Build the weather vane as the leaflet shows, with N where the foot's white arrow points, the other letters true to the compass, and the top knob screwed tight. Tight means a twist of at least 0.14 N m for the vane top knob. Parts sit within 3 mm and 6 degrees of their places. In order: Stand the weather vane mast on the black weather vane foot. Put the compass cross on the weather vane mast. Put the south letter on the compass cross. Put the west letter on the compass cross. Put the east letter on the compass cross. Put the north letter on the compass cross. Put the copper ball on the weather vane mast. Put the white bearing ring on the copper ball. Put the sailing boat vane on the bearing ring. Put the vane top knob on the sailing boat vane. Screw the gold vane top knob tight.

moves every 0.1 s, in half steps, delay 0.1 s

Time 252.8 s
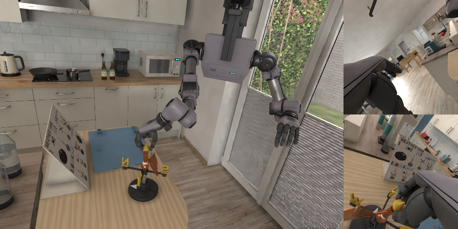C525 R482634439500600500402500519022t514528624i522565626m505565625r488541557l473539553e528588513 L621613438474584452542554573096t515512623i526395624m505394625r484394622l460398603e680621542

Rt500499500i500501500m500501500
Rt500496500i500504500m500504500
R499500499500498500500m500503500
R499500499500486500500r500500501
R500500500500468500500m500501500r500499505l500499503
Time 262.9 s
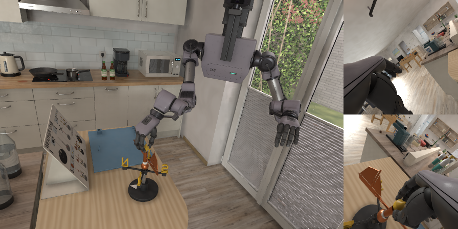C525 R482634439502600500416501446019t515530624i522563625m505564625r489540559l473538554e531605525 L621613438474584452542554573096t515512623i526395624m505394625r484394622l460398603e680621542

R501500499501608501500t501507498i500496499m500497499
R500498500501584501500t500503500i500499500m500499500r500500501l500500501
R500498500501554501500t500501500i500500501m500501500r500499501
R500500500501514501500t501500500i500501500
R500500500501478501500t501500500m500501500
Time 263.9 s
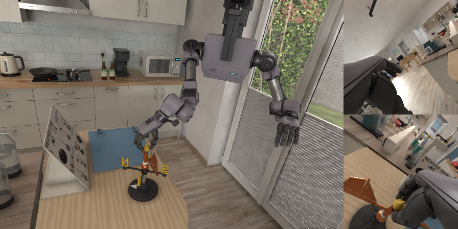C525 R483634439500600501415501448027t515526624i522568625m505568625r489540558l473539554e530607527 L621613438474584452542554573096t515512623i526395624m505394625r484394622l460398603e680621542

R497498500497390500500m500501500r500500505l500499504
R499498499499390499500r500500506l500499504
R500500500499390499500r500500505l500500503
R499498499499386499500l500500502
R500500500500386497500
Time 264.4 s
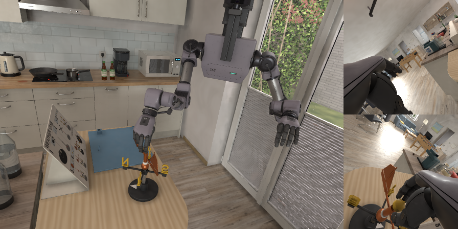C525 R482634439499600501498501400029t515525624i522569625m505569625r489540565l473538558e514609531 L621613438474584452542554573096t515512623i526395624m505394625r484394622l460398603e680621542

R500498500500388497500l500500501
R500496500499392496500t500501500i500498500m500499500
R500496500499418496500t500505500i499495500m500495500
R499496499500446497500i499495500
R500500500501486499500t500502500i500498500m500498500
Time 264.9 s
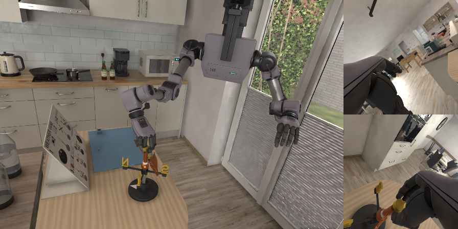C525 R482634439500600499576500435024t515527624i522566626m505566625r489540566l473538559e501591521 L621613438474584452542554573096t515512623i526395624m505394625r484394622l460398603e680621542

R500500500501522499500t500506499i500497499m500498499
R501502501501562499500t501513497i499493498m500496498r500500497l500500497
R501502501500592500500t501509497i500495498m500497498
R503502500500608500500t502509497i500494498m500497499r500500497
R503500500500610500500r500500497l500500498
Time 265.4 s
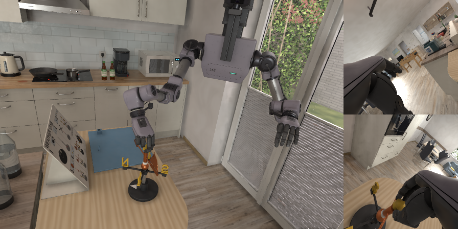C525 R482634439500600501540500409019t514530624i522565625m505564624r489540563l473538557e509606529 L621613438474584452542554573096t515512623i526395624m505394625r484394622l460398603e680621542

R501500499499612501500t503511497i499493498m500496499l500500498
R500500500499614501500t503516496i499491498m500494498r500500497l500500498
R501500499501612501500t503517495r500501497l500501498
R500500497501610501500i499489497m500493498l500501498
R501500499501608501500t503515495i499490497m500494498r500501498l500501498
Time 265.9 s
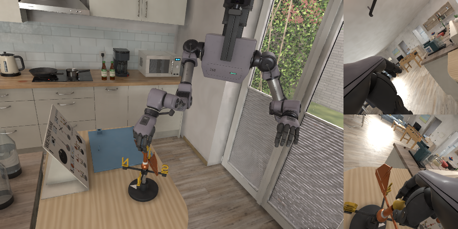C525 R482634439501600500443501418018t514531624i522565625m505563624r488541559l473538554e528609529 L621613438474584452542554573096t515512623i526395624m505394625r484394622l460398603e680621542

R501500499501608501500t503514496m500495498r500501498l500501498
R501500499503610503500t502512497i499492498
R501498499503608503500t502510497i499494498m500497499
R501498499501586501500t501504499i500498500m500499500
R500498500501554501500t500500499i500501500m500501500r500499501l500499501
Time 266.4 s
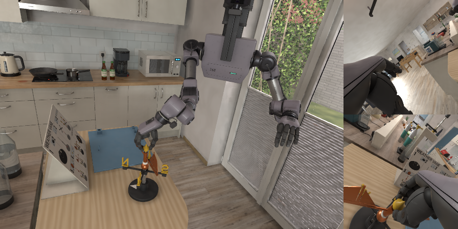C525 R483634439501600499400501500019t514530624i522565625m505563624r488542557l472539552e530593516 L621613438474584452542554573096t515512623i526395624m505394625r484394622l460398603e680621542

R499498501501528501500t500499500
Ri500501500m500501500
Ri500501500m500501500
Rt501498500i500503500m500503500
hold
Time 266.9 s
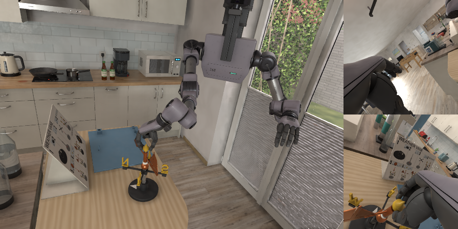C525 R482634439500600500402500518024t514528624i522567625m505565625r488541557l473538553e528589514 L621613438474584452542554573096t515512623i526395624m505394625r484394622l460398603e680621542

R500500500500490500500
R500500500500476500500t500499500m500501500r500500501l500500501
R500502500501448499500r500500502
R500502500500416500500t500499500m500501500r500499505l500499504
R500502503500396500500r500499506l500499505
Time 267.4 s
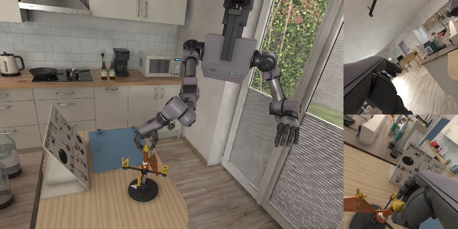C525 R482634439501600500402501482028t515526624i522569625m505568625r489540560l473538554e531599520 L621613438474584452542554573096t515512623i526395624m505394625r484394622l460398603e680621542

R500502503500388500500m500501501r500500505
R499498499497388500500m500501501r500500503l500500503
R499498499497388500500r500500502
R500500500499388499500
R500500500499390499500
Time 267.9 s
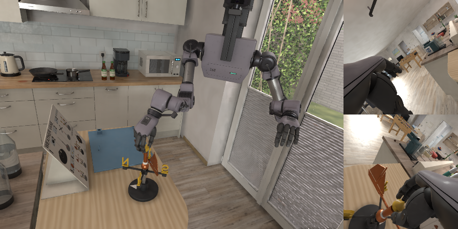C525 R482635439500600501463501407029t515525624i522569625m505569625r489540565l473538559e523610531 L621613438474584452542554573096t515512623i526395624m505394625r484394622l460398603e680621542

R500498500499390499500t500499501
R500498500500388497500
R499498499500390497500
R499498499500388497500t500501500i500499500m500499500
R500498500500408497500t500505500i500496500m500496500
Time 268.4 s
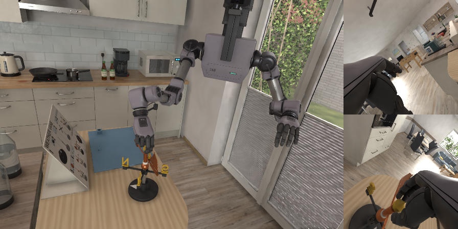C525 R482635439499600500559501420030t515524625i522569625m505569625r489540566l473538559e504599526 L621613438474584452542554573096t515512623i526395624m505394625r484394622l460398603e680621542

R500498500500436497500t500506500i500495500m500495500
R501500501500474497500t501506499i500498499m500497499
R501500501501512499500t501514496i500494498m500494497r500500498l500500498
R501500501501550499500t501514496i499493498r500500497
R501500499500584500500t501514496i499492498m500494498l500500497
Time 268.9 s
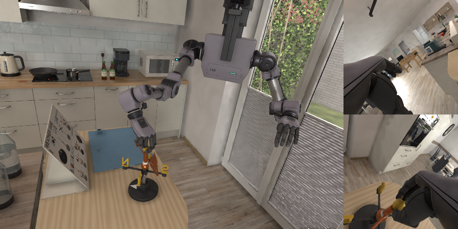C525 R482634439500600500568500427019t514531624i522566625m505564624r489540564l473538558e502596524 L621613438474584452542554573096t515512623i526395624m505394625r484394622l460398603e680621542

R500500500500604500500t502515495i499491498m500493498r500500497
R503500500500610500500m500494498r500500497l500500498
R501500499500612500500t503514496m500494498l500500498
R501500499499614501500t503513496r500500497l500500498
R500500500500612503500i499493498m500495498l500501498
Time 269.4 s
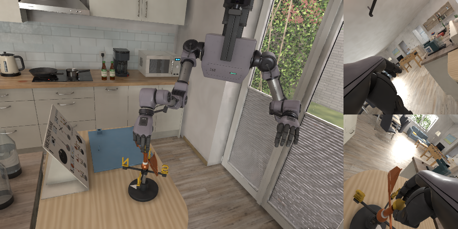C525 R482634439501600500477500403019t514531624i522565625m505563624r489540560l473538554e520611531 L621613438474584452542554573096t515512623i526395624m505394625r484394622l460398603e680621542

R501500499501610501500t503512497r500501497l500501498
R501500499501612501500t502511497m500496499l500501498
R501500499501608501500l500501498
R501500499503612503500t502511497i499494498r500501499
R500500497503610503500t502510498m500497499l500501499
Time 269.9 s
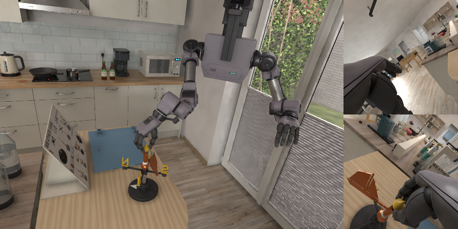C525 R482635439501600499406501467019t514530624i522565625m505563625r488541557l472539551e531603523 L621613438474584452542554573096t515512623i526395624m505394625r484394622l460398603e680621542

R500498497501594501500t501505499i500497499m500498499
R500498500501566501500t501500500i500500501m500500499r500499501l500499501
R500500503503526500500t500499500i500501500m500501500l500499501
R499500501503488500500i500501500m500501500
R499500501500450500500m500501500
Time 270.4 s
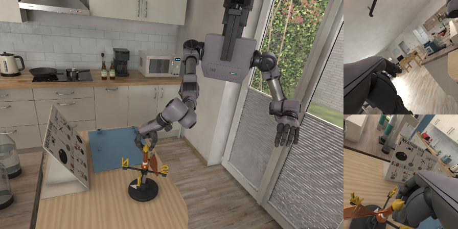C525 R482634439500600500401500510022t514528624i522566625m505564624r488541557l473539552e529591515 L621613438474584452542554573096t515512623i526395624m505394625r484394622l460398603e680621542

R500500500500414500500t500499500i500502500m500502500
R500502503500394500500t500497499i500503500m500503500
R499500501500386500500i500502500
R499500501499384501500t500498500
R500500500499384501500r500500503l500499503
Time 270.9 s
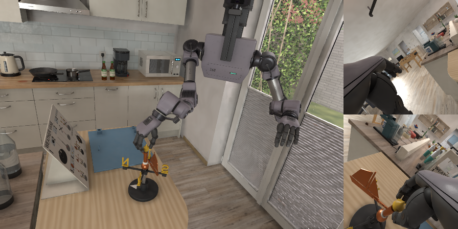C525 R482634439500600501431501428028t514525624i522569625m505568625r488541557l473539552e529609528 L621613438474584452542554573096t515512623i526395624m505394625r484394622l460398603e680621542

R500500500499386499500t501499501m500501501r500499505l500499505
R500498497500388497500r500499506
R500496497499386499500r500500505l500500504
R500498500500386497500t500501500r500500504l500500503
R499498501500406497500t500505500i500497500m500496500
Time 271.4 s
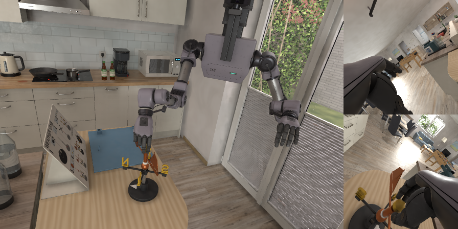C525 R483635439498600501528501404029t515525625i522569625m505569626r489540565l473538558e510606530 L621613438474584452542554573096t515512623i526395624m505394625r484394622l460398603e680621542

R499498499499436496500t500506500i500495500m500495500
R501500501499464496500t500506500m500494500
R501500501500486497500t500500499i500495500m500494500
Ri500501500m500497500
Rt501514496i500494498m500495497r500501499l500500499
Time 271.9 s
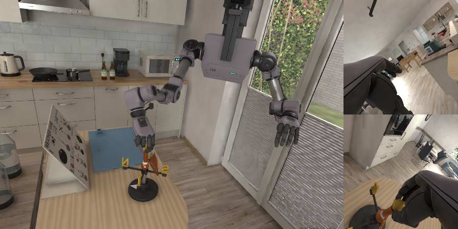C525 R482634439500600500557500418021t515527625i522565626m505563626r489540566l473538559e504601527 L621613438474584452542554573096t515512623i526395624m505394625r484394622l460398603e680621542

R500500500t502526492i499490496m500492495r500500497l500500497
Rt502521495i499491498m500493497
Rt502522493i499489497m500490496r500500497
R500498500500512500500r500500497l500500498
R500500500500528500500i499487496m500489495l500500498
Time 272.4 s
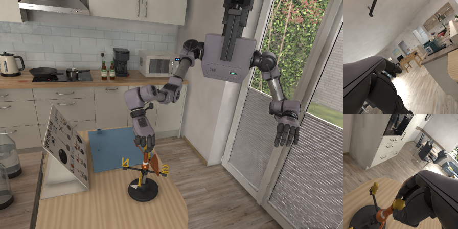C525 R482634439500600500554500416018t514531624i522565625m505563625r489540562l473538556e505601527 L621613438474584452542554573096t515512623i526395624m505394625r484394622l460398603e680621542

R500500500500536500500t503522492r500500497l500500498
R500500500500538500500t504522492l500501498
R500500500500538500500r500501497l500501498
R501500499500538500500m500488495l500501498
R500500500501538501500t504523492i499487496r500501498l500501498
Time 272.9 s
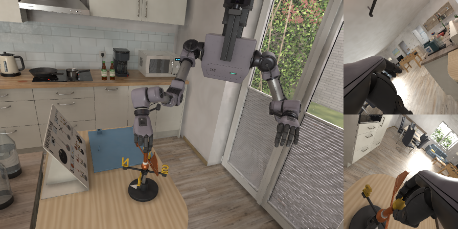C525 R482634439501600500523500403018t514531624i522565625m505563625r488541558l473539553e510607530 L621613438474584452542554573096t515512623i526395624m505394625r484394622l460398603e680621542

R500500500501538501500t504524491r500501498
R500500500500538500500t504526490i499486495m500487494l500501499
R501500499500538500500i499485495r500501499
R501500499501538501500t505527490r500501500
R500500500500538503500t506529488i499484494m500485493r500501500
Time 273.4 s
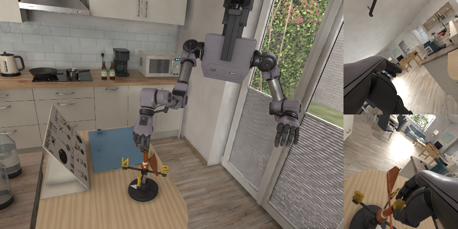C525 R482634439501600500488500401018t513531624i522564625m505563625r488542556l472540551e518610531 L621613438474584452542554573096t515512623i526395624m505394625r484394622l460398603e680621542

R500500500499538501500
R500500500500538500500
R499500499500538500500t508530488i499485495
R500498500501538501500
R500498500501530501500
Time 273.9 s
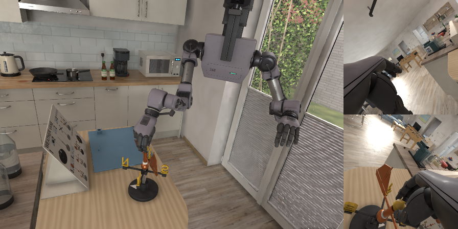C525 R483634439500600500455500411017t512531624i522564625m505563625r488543556l472540551e525610531 L621613438474584452542554573096t515512623i526395624m505394625r484394622l460398603e680621542

R499500499500520500500
R499500501500494500500
Rt510530487
hold
hold
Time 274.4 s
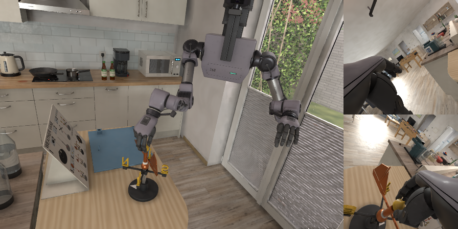C525 R483634439500600500453500412017t513531624i522564625m505563625r488543556l472540551e525610530 L621613438474584452542554573096t515512623i526395624m505394625r484394622l460398603e680621542

hold
R500500500500486500500
R500500500500470500500
R500500500500464500500
R501498499500466500500
R501498499500480500500t506529488i498483494m500487494
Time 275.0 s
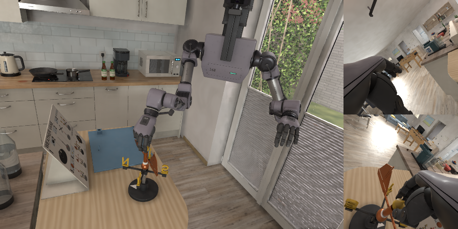C525 R482634439500600500472500404017t517531624i522565625m505562625r488543556l472540551e521611531 L621613438474584452542554573096t515512623i526395624m505394625r484394622l460398603e680621542

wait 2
Rt502522492i499487496m500491496
Rt501508498i500495499m500497499
Rt500499500i500501500m500501500
R500498500
Ri500501500m500501500
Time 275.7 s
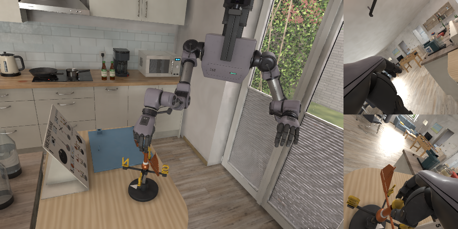C525 R483634439500600500478500402021t518529624i522567626m505563625r488543556l472540551e520611531 L621613438474584452542554573096t515512623i526395624m505394625r484394622l460398603e680621542

R500496500t500500499i500501500
R500478500t500498500i500503500m500503500
R500456500t499493500i501506500m500508500r500499503l500499502
R499426499t498489500i501509500m500511500r500498506l500499504
R499404499t498492500i501506500r500497507l500499504
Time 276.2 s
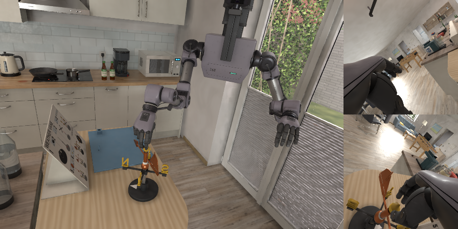C525 R483625439500600500478500403034t517523624i523573626m505570625r488542559l473539553e520608529 L621613438474584452542554573096t515512623i526395624m505394625r484394622l460398603e680621542

R499390499i500502500m500504500r500499506l500499505
R500390500t499500500i500499500r500500504l500499504
R500406500t499497500i500502500m500503500r500500503l500499504
R500434500t499494500i501506500m500507500
R500466500t500490500i501509500m500510500
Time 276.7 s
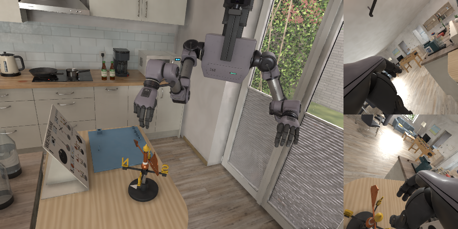C525 R482600439500600500478500403046t515517624i523578626m505577625r489540566l473538559e518598520 L621613438474584452542554573096t515512623i526395624m505394625r484394622l460398603e680621542

Rt500489500i501510500m500511500
R500500500t500491500i501508500m500509500
hold
Rm500502500
hold
